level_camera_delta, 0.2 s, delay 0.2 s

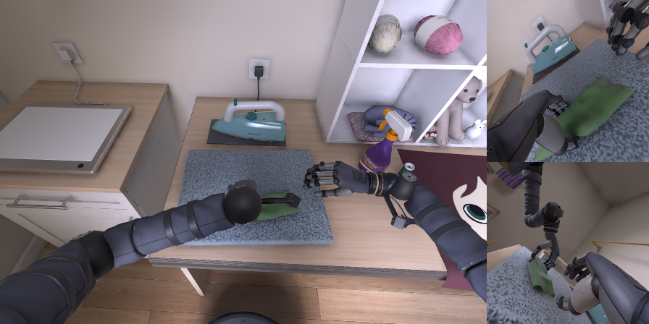R 195 543 356, -73 66 17, -66 -75 5, 41, tips 15 19 125, 21 75 126, 5 74 125, -13 75 122, -27 77 110. L 20 587 321, 5 100 -2, 4 -2 -100, 46, tips 16 -16 124, 21 -77 125, 4 -76 125, -13 -75 122, -28 -74 109. Base. Head 0 50. Camera 1368, 0 77 64, 100 0 0

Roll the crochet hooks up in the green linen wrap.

R493516511505486511499t500500500i500499500m499500500r500501500l500500500 L500501500500500500485t500488498i500506499m500502500r500503500l500501500 B500500500 E500499
